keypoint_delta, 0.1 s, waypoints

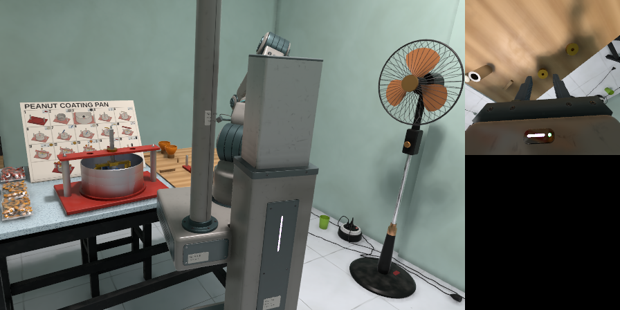R 45 424 1434, 0 100 0, 9 0 100, 42. Base. Camera 489, 2 29 96, 100 -7 0

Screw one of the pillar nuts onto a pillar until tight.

R502516500500501501500500501 B500500500
